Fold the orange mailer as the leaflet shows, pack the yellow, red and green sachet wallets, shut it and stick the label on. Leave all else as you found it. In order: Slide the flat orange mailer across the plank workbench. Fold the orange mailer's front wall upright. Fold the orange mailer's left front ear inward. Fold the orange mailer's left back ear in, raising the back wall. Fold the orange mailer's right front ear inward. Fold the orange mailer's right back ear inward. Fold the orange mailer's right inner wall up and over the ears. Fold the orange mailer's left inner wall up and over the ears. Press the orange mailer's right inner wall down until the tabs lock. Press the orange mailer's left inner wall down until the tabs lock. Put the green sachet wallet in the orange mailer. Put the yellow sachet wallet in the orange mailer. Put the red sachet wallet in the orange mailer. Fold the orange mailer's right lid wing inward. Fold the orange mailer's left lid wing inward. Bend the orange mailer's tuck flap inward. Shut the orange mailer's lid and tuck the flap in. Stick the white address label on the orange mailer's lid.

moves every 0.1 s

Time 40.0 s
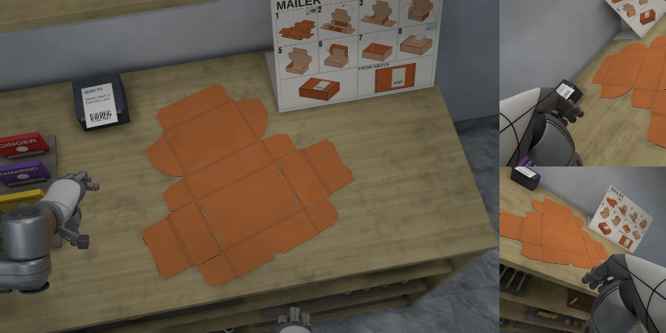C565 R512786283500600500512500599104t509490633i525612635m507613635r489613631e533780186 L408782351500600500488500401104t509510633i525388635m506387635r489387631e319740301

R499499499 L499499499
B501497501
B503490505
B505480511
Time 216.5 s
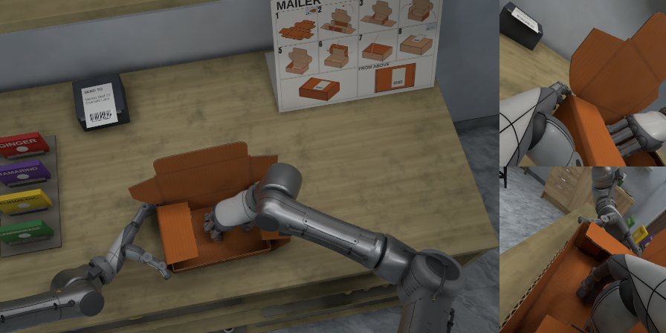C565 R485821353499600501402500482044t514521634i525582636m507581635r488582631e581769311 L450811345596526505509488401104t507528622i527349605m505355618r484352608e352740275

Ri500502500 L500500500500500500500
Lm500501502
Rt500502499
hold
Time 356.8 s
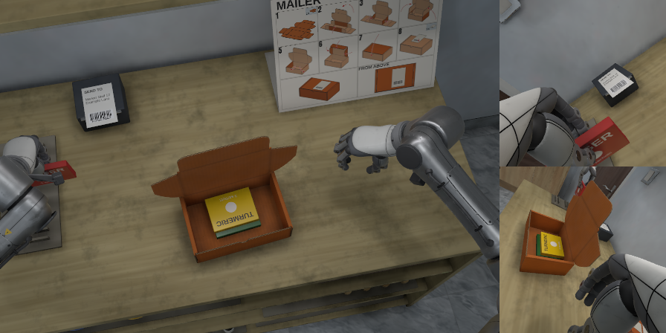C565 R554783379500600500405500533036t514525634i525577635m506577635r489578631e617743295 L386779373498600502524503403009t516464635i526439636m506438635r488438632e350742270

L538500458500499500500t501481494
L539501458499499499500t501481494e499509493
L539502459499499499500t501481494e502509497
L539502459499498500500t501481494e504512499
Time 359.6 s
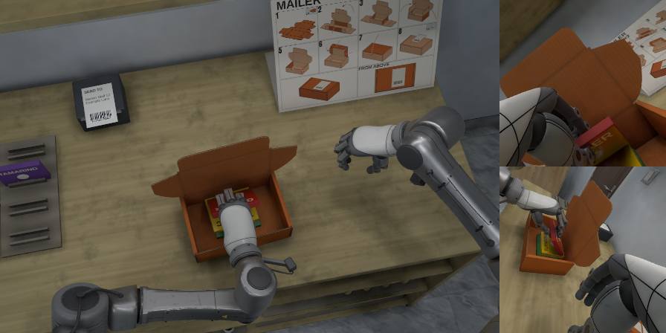C565 R554783379500600500405500533036t514525634i525577635m506577635r489578631e617743295 L486804364482579559522562424009t516464635i526439636m507438635r489439631e415771295

Lt500482494r500503499
Lt500482494
Lt500482494
Lt500482494
Lt500482494
L498499500t500482494
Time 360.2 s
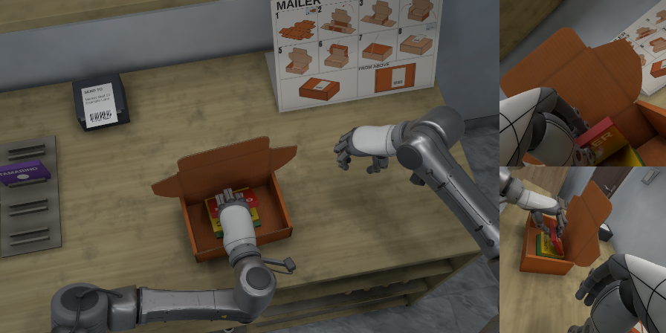C565 R554783379500600500405500533036t514525634i525577635m506577635r489578631e617743295 L486805364482579559522561424009t516464635i526439636m507438635r489438631e415771295

Lt500482494
Lt500482494
Lt500482494
Lt500482494
Lt500491497i499506498m500502499r500502499
Lt500501500i500501500m500501500r500501500
Li500499500m500499500r500499500
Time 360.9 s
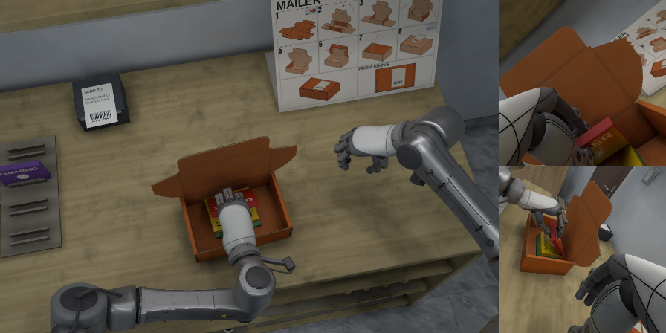C565 R554783379500600500405500533036t514525634i525577635m506577635r489578631e617743295 L486804364482579559522561424010t516465635i526439636m507438635r489438631e415771295

hold
Lt500499500i500498500m500498500r500498500
Lt500500499m500498500r500498500
Lt499504500i500495500m500495500r500495500
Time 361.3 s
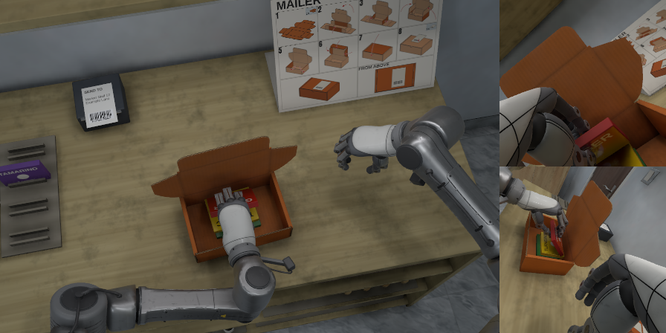C565 R554783379500600500405500533036t514525634i525577635m506577635r489578631e617743295 L486805364482579559522561424014t516466635i526437636m507436635r489436632e415771295

Lt499507499i499491499m500492500r500491500
Lt499508499i499489499m500490500r500490500
Lt499507500i499491500m500492500r500491500
Lt499504500m500495500
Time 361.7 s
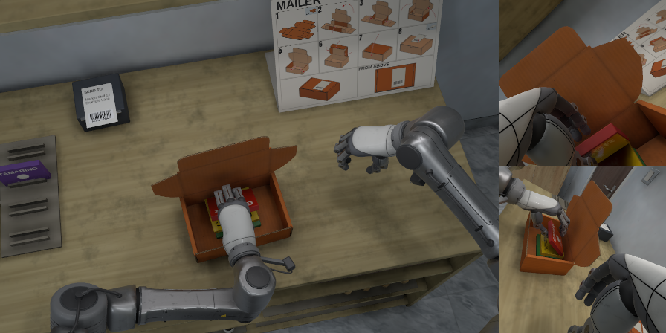C565 R554783379500600500405500533036t514525634i525577635m506577635r489578631e617743295 L486805364482579559522561424033t514475634i525426635m507425635r489425632e415771295

hold
hold
hold
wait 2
L500502498496500499500
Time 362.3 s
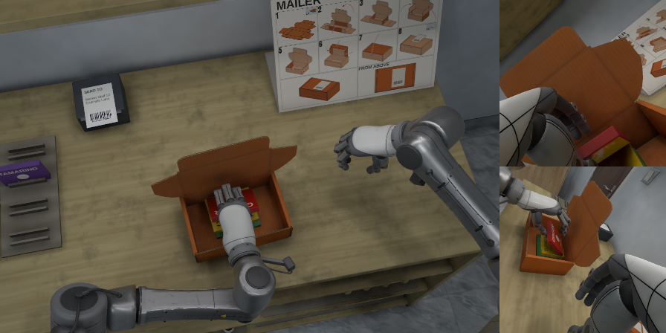C565 R554783379500600500405500533036t514525634i525577635m506577635r489578631e617743295 L486805364482579558522561424037t514477634i525424636m507423635r489423632e415771295

L502506496489500497500
L503508495484500495500e500500500
L503508493482500494500e500500501
L502507491482500494500
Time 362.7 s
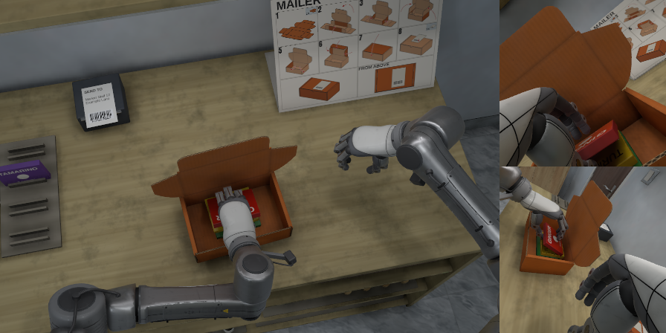C565 R554783379500600500405500533036t514525634i525577635m506577635r489578631e617743295 L487809362487590542526544414037t514477634i525424636m507423635r489423632e415771294

L503504488482500495500
L502495489485500496500
L501484493490500497500t500499500
L500470497495500498500e500487509
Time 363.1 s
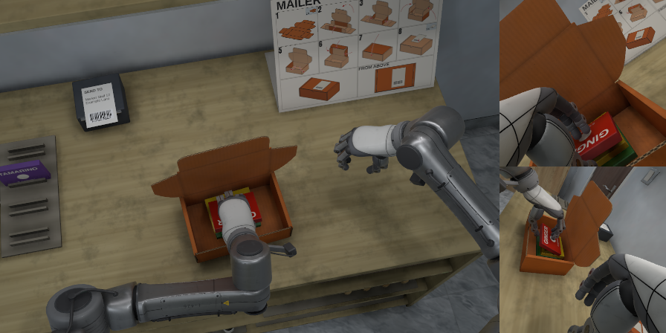C565 R554783379500600500405500533036t514525634i525577635m506577635r489578631e617743295 L488806357493598521528522406037t514477634i525424636m507423635r489423632e415772294

L500456500498500499500e501481514
L499459500t500499500e503483512
L499478499
hold
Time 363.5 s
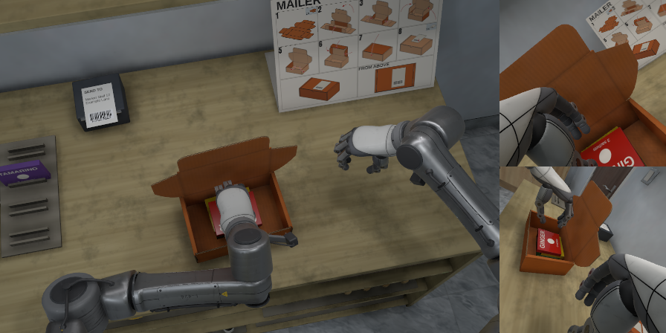C565 R554783379500600500405500533036t514525634i525577635m506577635r489578631e617743295 L488794357494598520528520406036t514476634i525424636m507423635r489423632e415766298

L500499499
hold
hold
R497497502496504503500t500498500i500502500m500502500r500502500 L500485498499501497500
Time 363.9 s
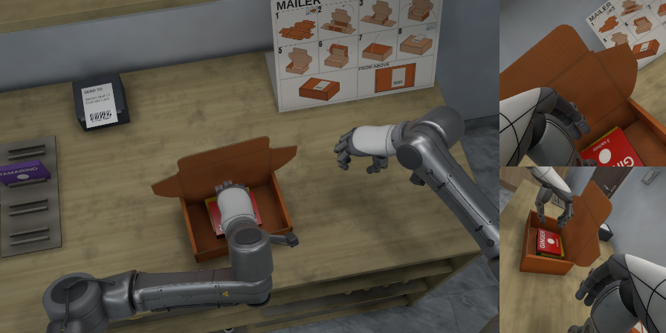C565 R554783379499600499406500533036t514525634i525577635m506577635r489578631e617743295 L489793357494598519528520406036t514476634i525424636m507423635r489423632e415766298

R494496505491508507500t499495500i500505500m500505500r500505500 L500471497499501494500
R492496506489510510500t499491500i500509500m500508500r500508500 L500464496499501492500e495488507
R492497506489510510500t498490500i500510500m500510500r500510500 L501465496499501492500e490477513
R493497506489510509500t498489500i500511500m500511500r500511500 L502465496499501492500e487467517
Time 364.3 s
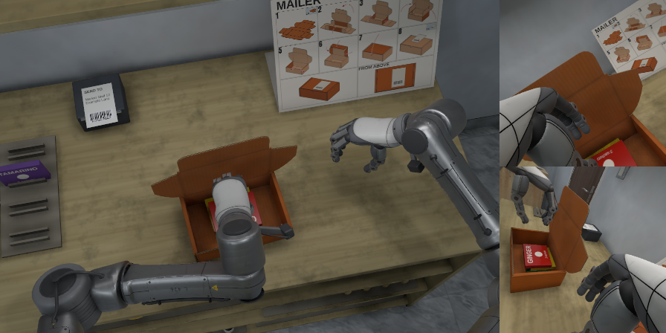C565 R550782381485598484412494547056t513515634i525587635m506587635r489588631e614745298 L490779356506598518528516405036t514475634i525424636m507423635r489423632e412761301

R492497505489510509500t498489500i500511500m500511500r500511500 L502465497498501492500e488472513
R492497505490510510500t499492500i500508500m500508500r500508500 L501465499498501491500e494482508
R493497505490509510500 L502465501499501491500e497490504
R493497505489509510500 L502466505501501490500e498492503
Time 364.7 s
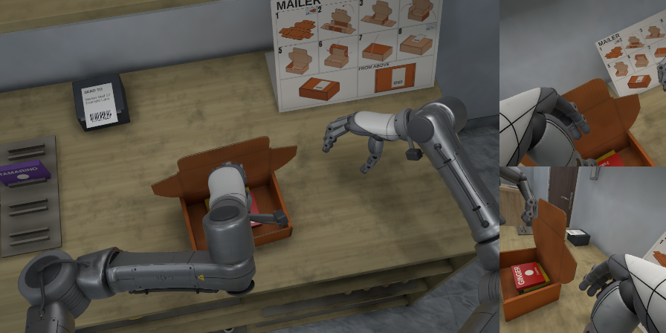C565 R547781383468591472420490560075t511506634i525597635m506597635r489598631e611747301 L492765357518597516528510405036t514475634i525424636m507423635r489423632e409752305

R493497506489510509500 L503467509502501490500e498492503
R493498505489510509500 L503469512503501489500e498493503
R493498505490510509500 L503470513503501489500
R493498504489510510500 L503472516503501489500
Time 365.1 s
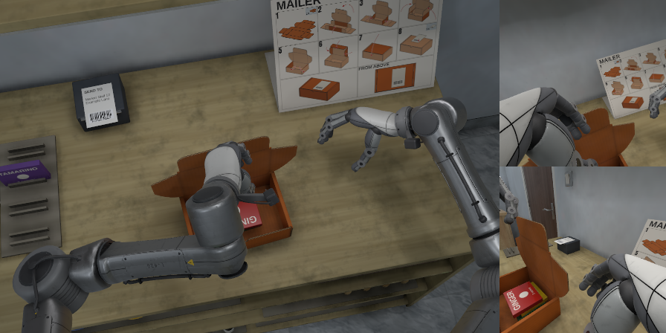C565 R544780386452580464431491572075t511505634i525597635m506597635r489598631e608749302 L494752362533592519528509405036t514475634i525424636m507423635r489423632e408749306

R493498504489510510500 L503475519503501490500
R492498504489510510500 L503484524502501493500
R492498505489510509500 L503493529502500495500
R493498504489509509500 L502501532
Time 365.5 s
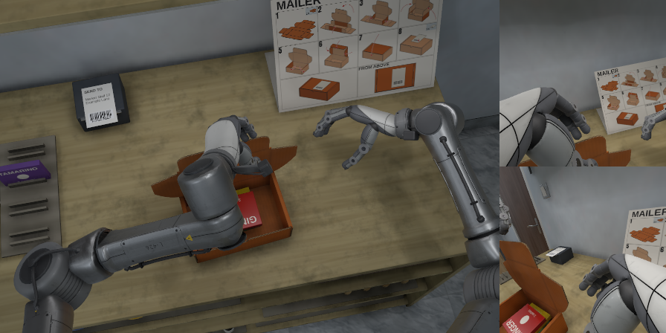C565 R540779388436566460443495582075t511505634i525597635m506597635r489598631e606752303 L496746374542589520528509404036t514475634i525424636m507423635r489423632e409747307

R493498504490509509500 L500505530501500499500
R495499502494506506500 L499504518
L499501505e500497501
hold
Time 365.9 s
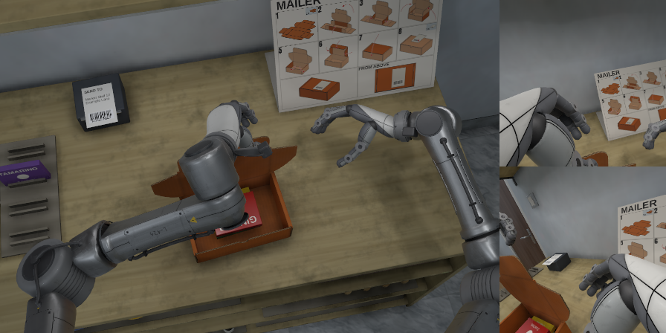C565 R538779390429558460449498586075t511505634i525597635m506597635r489598631e605754302 L496748381542588520528509404036t514475634i525424636m507423635r489423632e411745308

hold
hold
hold
R489499512 L499511499t501496500i500505500m500503500r500504500
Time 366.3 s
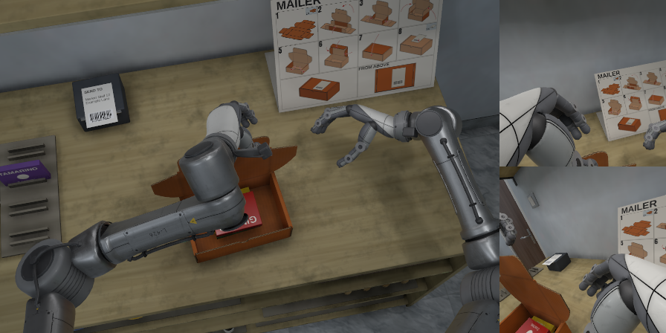C565 R538779390429558460450498586075t511505634i525597635m506597635r489598631e605754302 L496748381542588521528509404036t514475634i525424636m507423635r489423632e410745308

R479499525 L499522498t501493500i500508500m500507500r500508500
R473500532 L498527498t502490500i500506500m500510500r500510500
R473501532 L498526499t501496500i500506500m500505500r500506500
R474501532 L499523498t501497500i500505500m500505500r500504500
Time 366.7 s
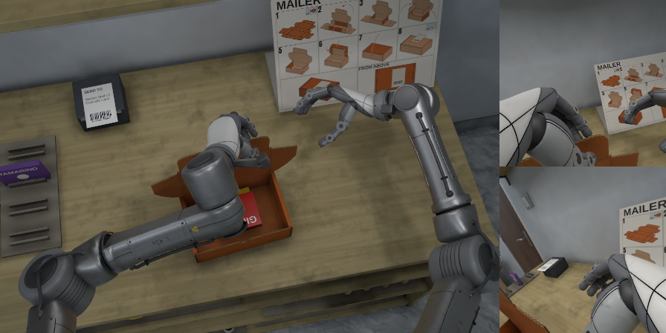C565 R528779404429557459449498586075t511505634i525597635m506597635r489598631e592753314 L496760381542588521528509404019t516467634i525432636m507432635r489433632e410752305

R476500529 L500521497i500502500m500501500
R484499517 L500513497t500496499i500503499m500502500e498506497
R493499505 Lt500499500i500501500m500501500
Li500501500
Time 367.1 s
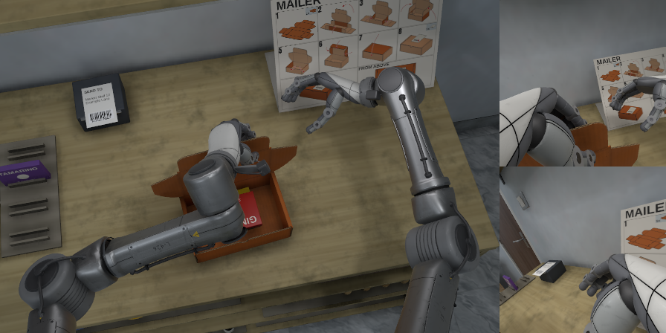C565 R523780410429558460449498586075t511505634i525597635m506597635r489598631e582750322 L496764380542588521528509404014t516465634i525435636m507434635r489434632e409755304

L500498498t500495499i500504499m500502499
L499499499t501488496i499508497m500504498
Lt501485495i499508497m500505498
Lt500491497i499506498m500503499r500503500
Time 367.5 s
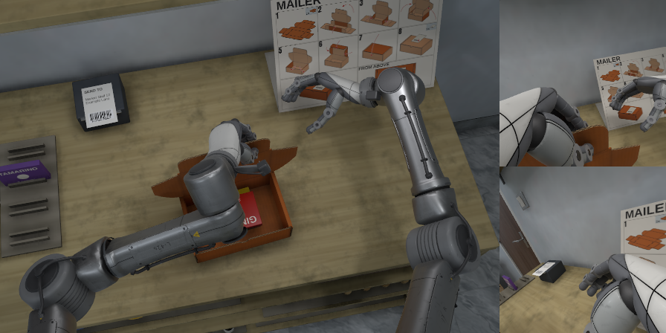C565 R523780410429558460449498586075t511505634i525597635m506597635r489598631e582750322 L496764380542588521528509404000t518456631i524440634m507439633r489434632e409755304

Lt499497499i500503499r500507500
Lt499498500
Lt499499500m500499501
R499498498 Lt499500500i499502500
R499497497 Lt499501500i500501500r500502500
